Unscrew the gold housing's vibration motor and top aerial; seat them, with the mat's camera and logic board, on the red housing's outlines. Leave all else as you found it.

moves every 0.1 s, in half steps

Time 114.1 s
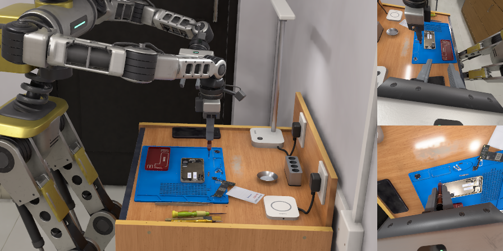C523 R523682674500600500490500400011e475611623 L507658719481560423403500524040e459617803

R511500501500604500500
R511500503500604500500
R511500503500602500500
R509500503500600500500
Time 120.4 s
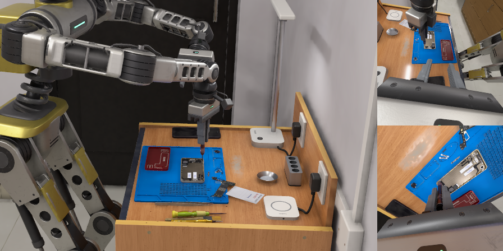C523 R518685672500600500461500408011e474611618 L507658719481560423403500524040e459617803

R499504498500386500500
R499504498500386500500
R499504498500386500500
R499504498500388500500
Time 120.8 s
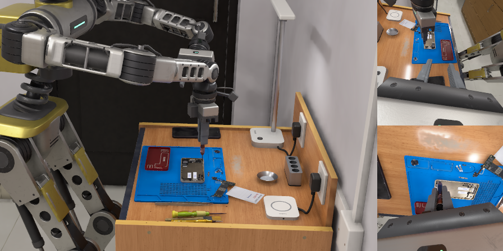C523 R518685672500600500532500405011e474611618 L507658719481560423403500524040e459617803

R499504498500388500500
R499504498500386500500
R499504498500386500500
R500504500498386501500
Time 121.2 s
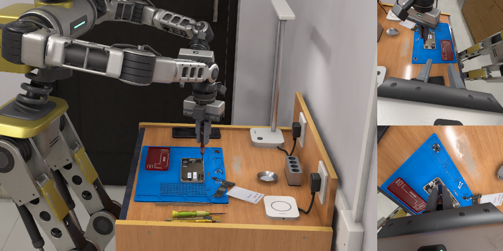C523 R518685672500600501595500469011e474611617 L507658719481560423403500524040e459617803

R500504500498386501500
R500504500500386500500
R500504500500388500500
R500504500500388500500
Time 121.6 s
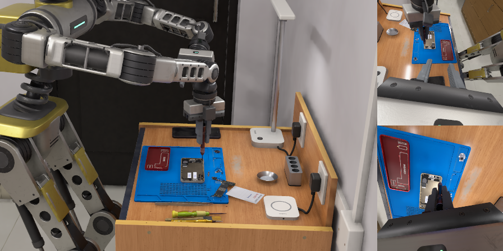C523 R518685672500600500587500549011e474611618 L507658719481560423403500524040e459617803

R500504500500386500500
R499504498500386500500
R499504498500386500500
R500504500498386501500
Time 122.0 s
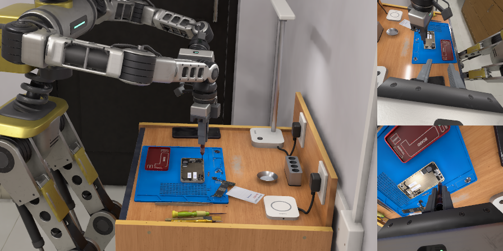C523 R518685672500600501522499598011e474611617 L507658719481560423403500524040e459617803

R500504500498394501500
R499504498500434500500
R500504500500474500500
hold
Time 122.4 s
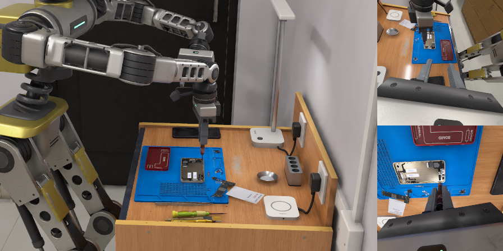C523 R518685672500600501482499598011e474611618 L507658719481560423403500524040e459617803

hold
R499502498
R499500498
R500498500
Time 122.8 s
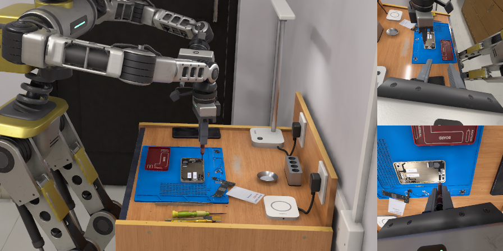C523 R518685672500600500482500598011e474611618 L507658719481560423403500524040e459617803

R500494500500508500500
R500494500500546500500
R500498500500588500500
R500500500500608500500
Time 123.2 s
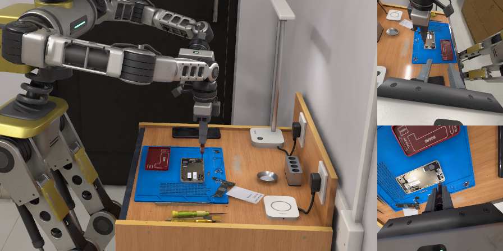C523 R518684672500600500525500597011e474610617 L507658719481560423403500524040e459617803

R500500500500612500500
R500500500500612500500
R500500500500612500500
R498500501500612500500e499494498
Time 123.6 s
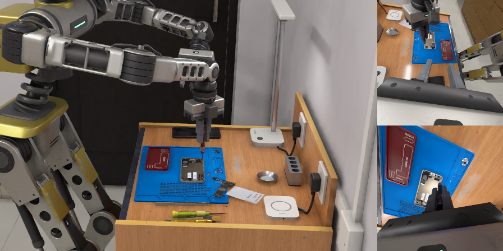C523 R518684672500600500583500556011e474611618 L507658719481560423403500524040e459617803

R500500500500612500500
R500500500500612500500
R500500500500612500500
R500500500500612500500
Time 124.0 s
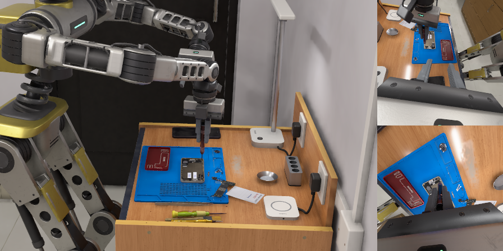C523 R518684672500600500594500467011e474610618 L507658719481560423403500524040e459617803

R500500500500612500500
R500500500500612500500
R500500500500612500500
R500500500500612500500
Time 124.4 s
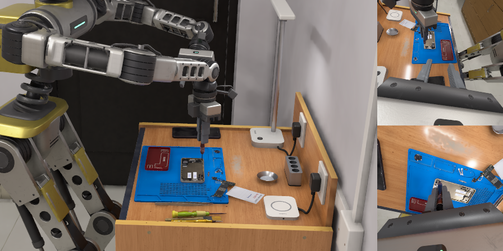C523 R518684672500600500540500408011e474610618 L507658719481560423403500524040e459617803

R500500500500612500500
R500500500500612500500
R500500500500612500500
R499500498500612500500e503492501
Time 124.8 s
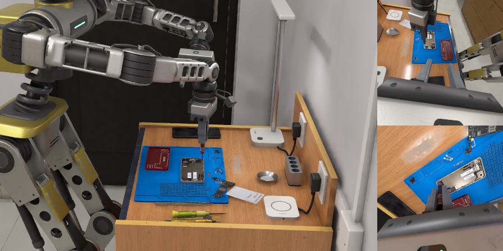C523 R518684672500600500469500405011e474611617 L507658719481560423403500524040e459617803

R500500500500612500500
R501498502500612500500
R498500501500612500500
R500500500500612500500
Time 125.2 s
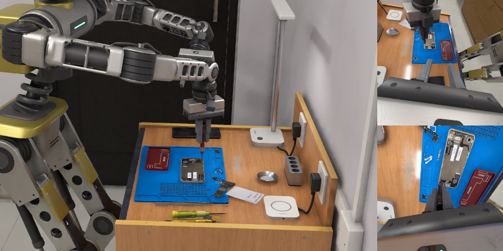C523 R518684672500600500405500468011e474610617 L507658719481560423403500524040e459617803

R500500500500606500500
R502500499501566502500
R502500499501524502500
R500500500500504500500
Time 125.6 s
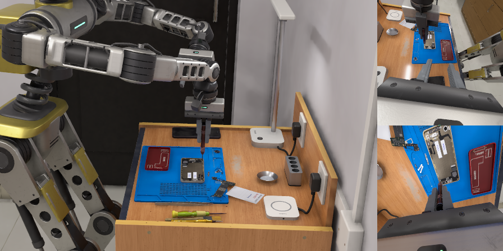C523 R518684672500600500400500508011e474610618 L507658719481560423403500524040e459617803

hold
hold
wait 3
R500502500
R500504500
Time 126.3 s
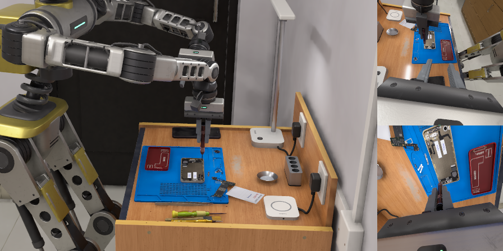C523 R518684672500600500400500508011e474610618 L507658719481560423403500524040e459617803

R500506500
R500504500
R500504500
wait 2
R500504500500454500500
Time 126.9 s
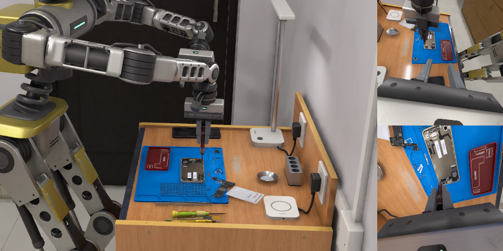C523 R518685672500600500400500508011e474610618 L507658719481560423403500524040e459617803

R500504500500408500500
R500504500500390500500
R500504500500388500500
R500504500500386500500
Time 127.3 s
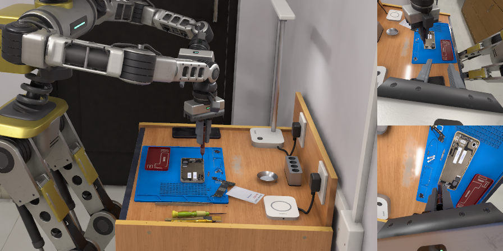C523 R518685672500600500415500448011e474610618 L507658719481560423403500524040e459617803

R500504500500386500500
R500504500500388500500
R498504501500388500500
R498504501500386500500
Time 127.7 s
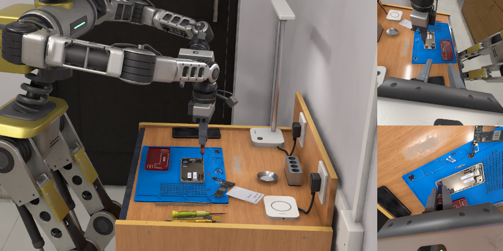C523 R518685672500600500491500400011e474610618 L507658719481560423403500524040e459617803

R497504499500386500500
R497504499500386500500
R499504498501386502500
R499504498501386502500
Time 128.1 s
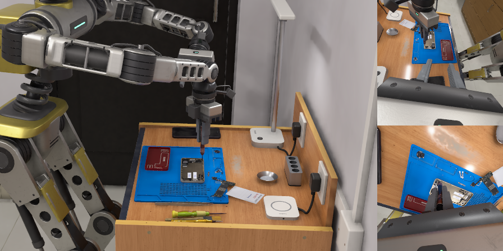C523 R518685672500600500568500426011e474610618 L507658719481560423403500524040e459617803

R499504498500386500500
R500504500500386500500
R500504500498388501500
R499504498500388500500
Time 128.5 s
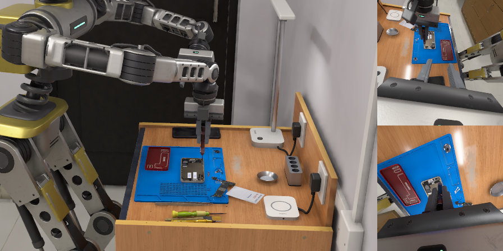C523 R518685672500600500600500500011e474611618 L507658719481560423403500524040e459617803

R500504500500386500500
R499504498500386500500
R500504500498386501500
R500504500498386501500
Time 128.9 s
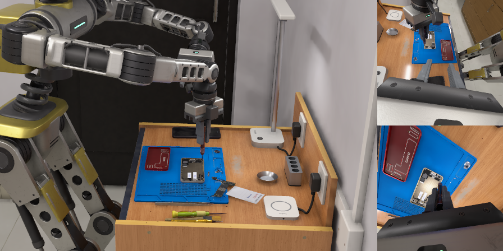C523 R518685672500600500568500574011e474611617 L507658719481560423403500524040e459617803

R500504500500386500500
R500504500500386500500
R500504500500394500500
R499504498500434500500
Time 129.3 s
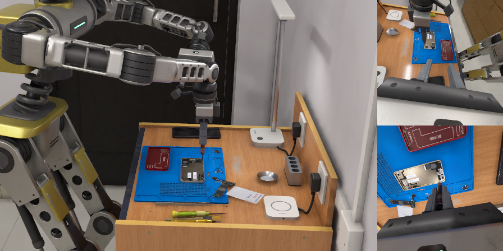C523 R518685672500600500493500600011e474611618 L507658719481560423403500524040e459617803

R499504498500474500500
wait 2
R500502500
R500500500
R500498500
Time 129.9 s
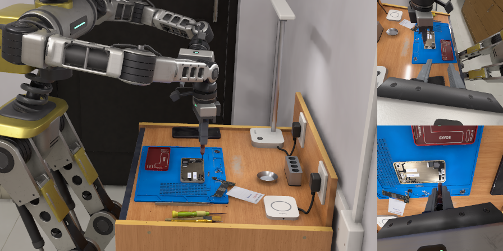C523 R518685672500600500482500598011e474611617 L507658719481560423403500524040e459617803

R500494500500508500500
R500494500500546500500
R500498500500588500500
R500500500500608500500
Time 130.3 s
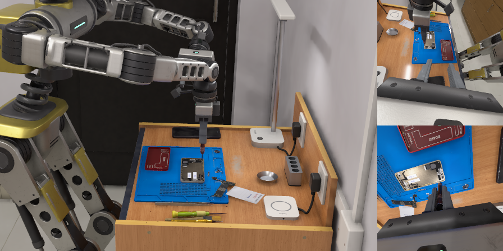C523 R518684672500600500515500599011e474610617 L507658719481560423403500524040e459617803

R498500501500610500500
R498500501500612500500e500494500
R500500500500612500500
R502500499500612500500
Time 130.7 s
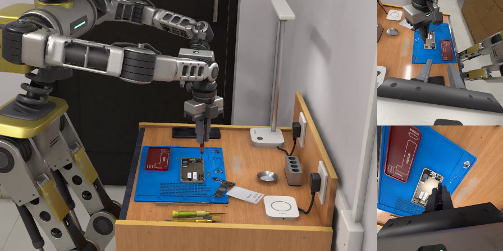C523 R518684672500600500583500556011e474610618 L507658719481560423403500524040e459617803

R500500500500612500500
R500500500500612500500
R500500500500612500500
R500500500500612500500
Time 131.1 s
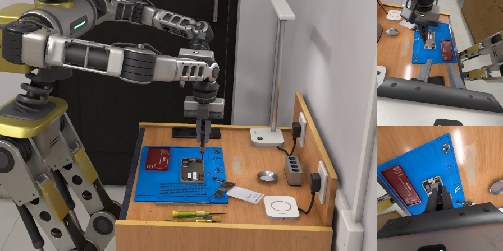C523 R518684672500600500597500477011e474610618 L507658719481560423403500524040e459617803

R500500500500612500500
R500500500500612500500
R500500500500612500500
R500500500500612500500
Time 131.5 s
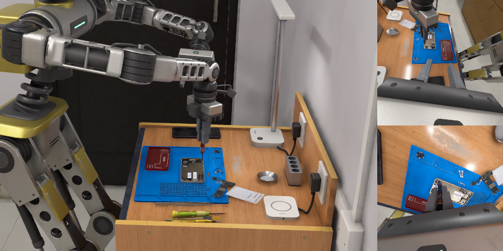C523 R518684672500600500549500413011e474610618 L507658719481560423403500524040e459617803

R500500500500612500500e499492498
R500500500500612500500
R500498500500612500500
R500500500500612500500
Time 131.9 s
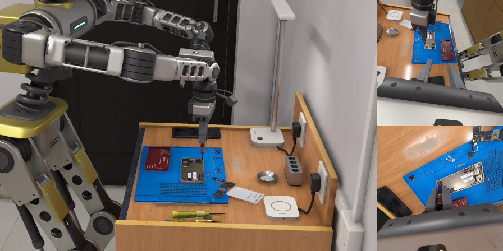C523 R518684672500600500469500405011e474609618 L507658719481560423403500524040e459617803

R500500500500612500500
R498500501500612500500
R498500501500612500500
R500500500500614500500
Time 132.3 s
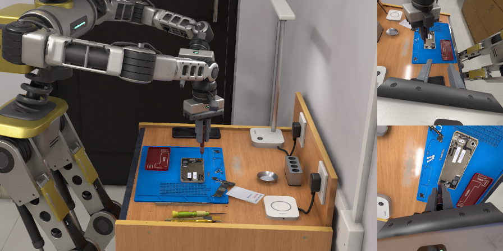C523 R518684672500600500409500458011e474609617 L507658719481560423403500524040e459617803

R500500500500606500500
R500500500500566500500
R502500499501524502500
hold
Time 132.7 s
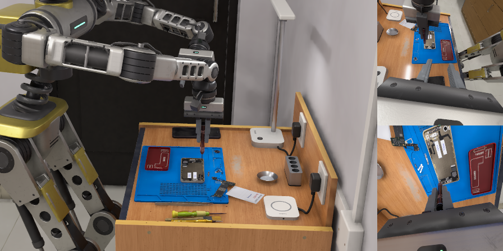C523 R518684672500600500400500508011e474609617 L507658719481560423403500524040e459617803

R500500500500500500500
hold
hold
hold
R500502500
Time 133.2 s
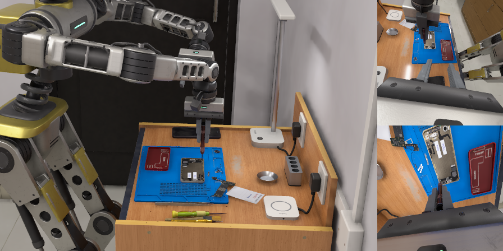C523 R518684672500600500400500508011e474609617 L507658719481560423403500524040e459617803

R498504501
hold
R498504501
R500504500
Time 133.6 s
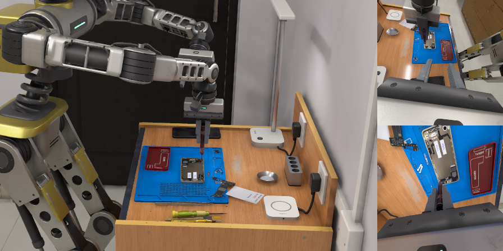C523 R518685672500600500400500508011e474610617 L507658719481560423403500524040e459617803

R500504500
hold
hold
R500500500
R500498500
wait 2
R500502500
R502504499
hold
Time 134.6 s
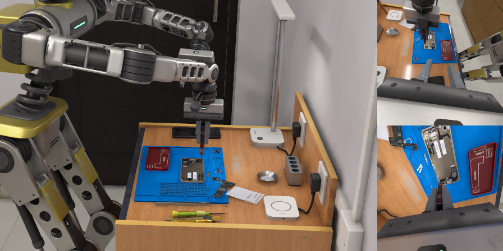C523 R518685672500600500400500508011e474610618 L507658719481560423403500524040e459617803

hold
R501500502
R501498502
hold
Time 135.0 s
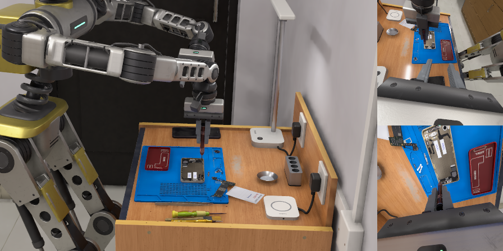C523 R518685672500600500400500508011e474610618 L507658719481560423403500524040e459617803

R500500500
R499502498
R499504498
hold
hold
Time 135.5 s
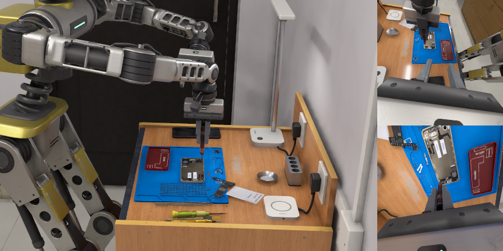C523 R518685672500600501400500508011e474610618 L507658719481560423403500524040e459617803

R500504500500454500500
R500504500500408500500
R500504500500390500500
R500504500500388500500
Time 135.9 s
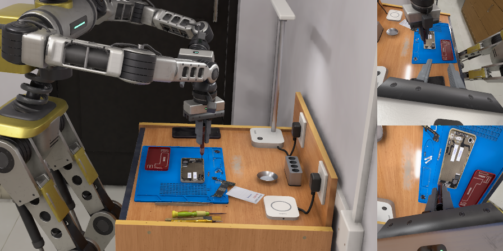C523 R518685672500600501415500448011e474610618 L507658719481560423403500524040e459617803

R500504500499386498500
R500504500499386498500
R500504500500386500500
R500504500500386500500
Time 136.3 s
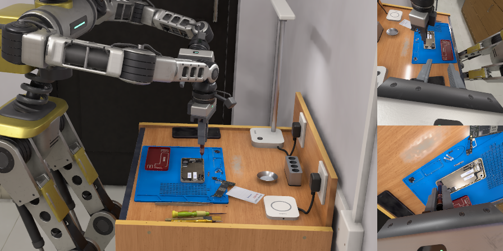C523 R518685672500600500471500404011e474610618 L507658719481560423403500524040e459617803

R500504500500386500500
R502504499500386500500
R502504499500388500500
R500504500499388498500
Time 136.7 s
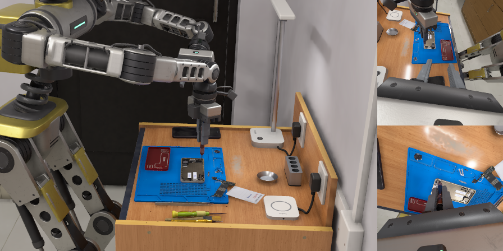C523 R518685672500600500559500419011e474610618 L507658719481560423403500524040e459617803

R500504500501386497500
R500504500500386500500
R500504500500386500500
R500504500500386500500
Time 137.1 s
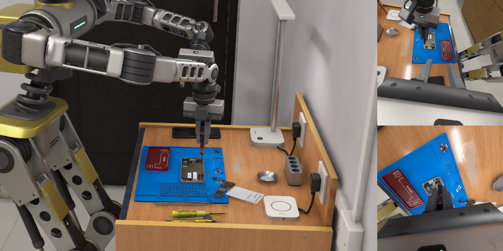C523 R518685672500600500599500489011e474610618 L507658719481560423403500524040e459617803

R500504500500386500500
R500504500500386500500
R500504500500386500500
R500504500500386500500
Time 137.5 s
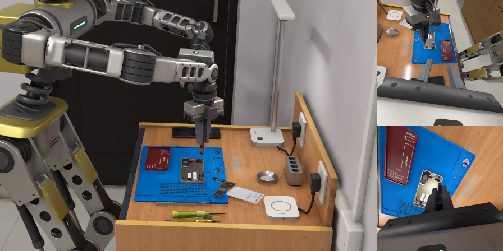C523 R518685672500600500581500558011e474610617 L507658719481560423403500524040e459617803

R500504500500388500500
R500504500500388500500
R500504500500386500500
R500504500500394500500
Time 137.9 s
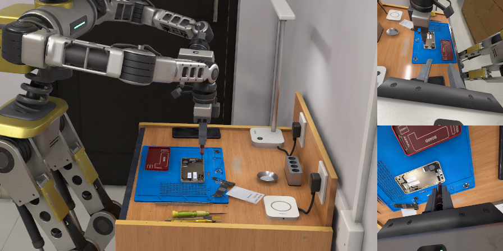C523 R518685672500600501512499599011e474611617 L507658719481560423403500524040e459617803

R500504500500432500500
hold
R501504502498494501500
hold
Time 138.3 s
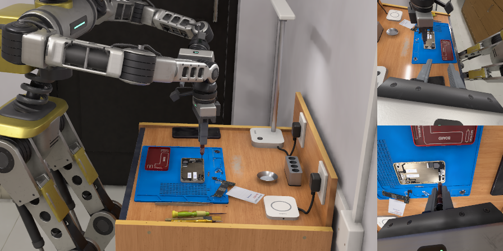C523 R518685672500600500482500598011e474611618 L507658719481560423403500524040e459617803

hold
R500500500
R500498500
R500496500
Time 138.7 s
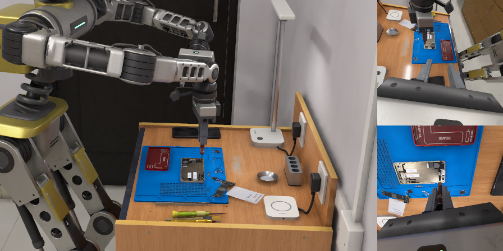C523 R518685672500600500482500598011e474611618 L507658719481560423403500524040e459617803

R499494498502508499500
R500494500500546500500
R502498499500588500500
R501500502500608500500
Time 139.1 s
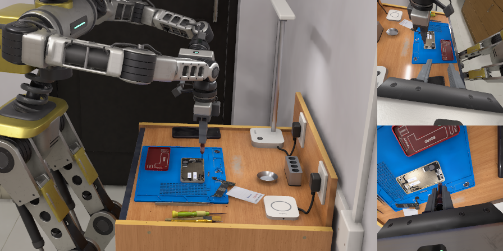C523 R518684672500600500515500599011e474610618 L507658719481560423403500524040e459617803

R500500500500612500500e500494500
R500500500500612500500
R500500500500612500500
R500500500500612500500
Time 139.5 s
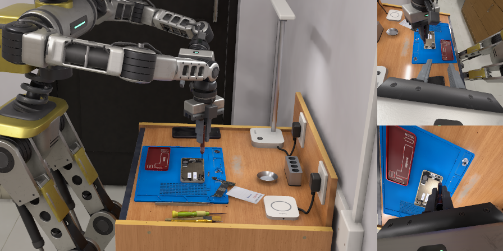C523 R518684672500600500588500547011e474610618 L507658719481560423403500524040e459617803

R500500500500612500500
R500500500500612500500
R500500500500612500500
R499500498500612500500
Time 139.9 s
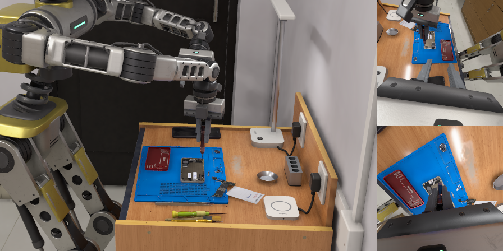C523 R518684672500600500594500467011e474610618 L507658719481560423403500524040e459617803

R500500500500612500500
R498500501500612500500
R498500501500612500500
R500500500500612500500
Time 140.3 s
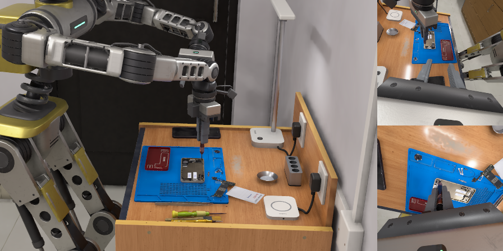C523 R518684672500600500540500408011e474610617 L507658719481560423403500524040e459617803

R500500500500612500500
R500500500500612500500e504492505
R500500500500612500500
R500498500500612500500
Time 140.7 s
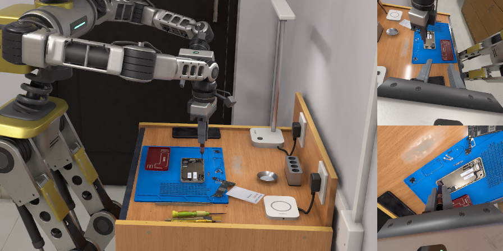C523 R518684672500600500459500409011e474609618 L507658719481560423403500524040e459617803

R498500501500612500500
R500500500500612500500
R500500500500612500500
R502500499501612502500
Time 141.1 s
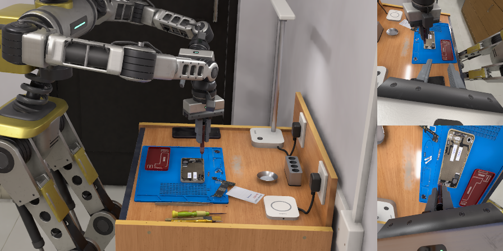C523 R518684672500600500405500468011e474609618 L507658719481560423403500524040e459617803

R502500499501604502500
R500500500500566500500
R498500501500526500500
R500500500
